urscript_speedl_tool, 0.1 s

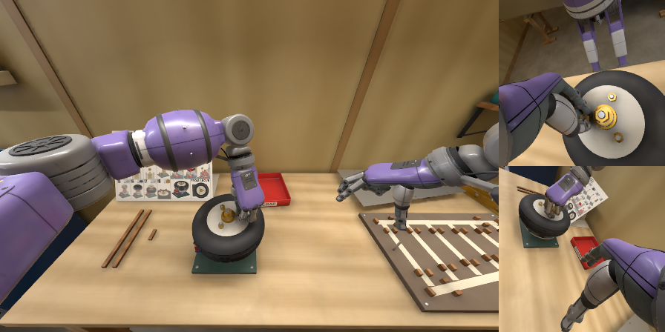R 266 288 251, 0 100 0, -71 0 71, 96, tips 15 -12 123, 23 106 124, 6 106 125, -10 40 66. L -23 362 306, -13 96 23, -47 -26 84, 9, tips 15 -35 124, 24 -58 126, 6 -59 126, -11 -43 56. Base. Head 0 34. Camera 1358, 0 56 83, 100 0 0

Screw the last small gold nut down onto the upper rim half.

speedl(in_tool([0.000, 0.000, 0.000, 0.00, 0.00, 0.00]), a=5) # right
rq_move(0) # right
set_thumb([0.000, 0.000, 0.000]) # right
set_index([0.000, 0.000, 0.000]) # right
set_middle([0.000, 0.000, 0.000]) # right
set_ring([0.000, 0.000, 0.000]) # right
speedl(in_tool([-0.002, 0.003, -0.007, 0.03, 0.53, -1.97]), a=5) # left
rq_move(208) # left
set_thumb([0.000, 0.000, 0.000]) # left
set_index([-0.004, -0.026, -0.005]) # left
set_middle([0.000, -0.017, 0.000]) # left
set_ring([-0.005, 0.006, 0.032]) # left
set_base([0.000, 0.000, 0.00])
set_head([0.00, 0.00])
